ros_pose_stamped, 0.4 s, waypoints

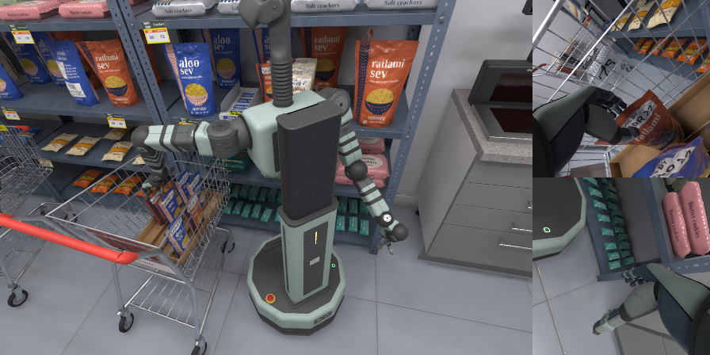R -213 -355 491, -19 -13 -97, 94 -30 -15, 81, tips 13 -10 103, 18 89 104, 3 90 105, -11 90 102. L 484 516 668, 5 3 -100, -70 -71 -5, 38, tips 13 -14 105, 18 -65 105, 3 -65 105, -11 -65 103. Base. Camera -704 392 1631, 69 -28 -67, -44 -89 -8
right_pose: {position: {x: -0.2135, y: -0.3547, z: 0.4905}, orientation: {x: -0.798, y: -0.592, z: 0.116, w: 0.005}}
right_gripper: {position: 0.0806}
right_thumb: {thumb_x: 0.0125, thumb_y: -0.0104, thumb_z: 0.1033}
right_index: {index_x: 0.0177, index_y: 0.0890, index_z: 0.1043}
right_middle: {middle_x: 0.0033, middle_y: 0.0896, middle_z: 0.1053}
right_ring: {ring_x: -0.0105, ring_y: 0.0899, ring_z: 0.1022}
left_pose: {position: {x: 0.4841, y: 0.5157, z: 0.6680}, orientation: {x: -0.924, y: 0.381, z: -0.017, w: 0.021}}
left_gripper: {position: 0.0377}
left_thumb: {thumb_x: 0.0127, thumb_y: -0.0143, thumb_z: 0.1047}
left_index: {index_x: 0.0178, index_y: -0.0645, index_z: 0.1053}
left_middle: {middle_x: 0.0033, middle_y: -0.0646, middle_z: 0.1054}
left_ring: {ring_x: -0.0108, ring_y: -0.0650, ring_z: 0.1025}
base: {forward: 0.0000, left: 0.0000, turn_left: 0.000}

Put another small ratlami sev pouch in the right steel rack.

right_pose: {position: {x: -0.2137, y: -0.3545, z: 0.4903}, orientation: {x: -0.798, y: -0.592, z: 0.115, w: 0.006}}
left_pose: {position: {x: 0.4843, y: 0.5151, z: 0.6286}, orientation: {x: -0.924, y: 0.381, z: -0.017, w: 0.021}}
left_gripper: {position: 0.0375}
left_thumb: {thumb_x: 0.0128, thumb_y: -0.0141, thumb_z: 0.1047}
left_index: {index_x: 0.0177, index_y: -0.0644, index_z: 0.1053}
left_middle: {middle_x: 0.0033, middle_y: -0.0649, middle_z: 0.1053}
left_ring: {ring_x: -0.0107, ring_y: -0.0652, ring_z: 0.1025}
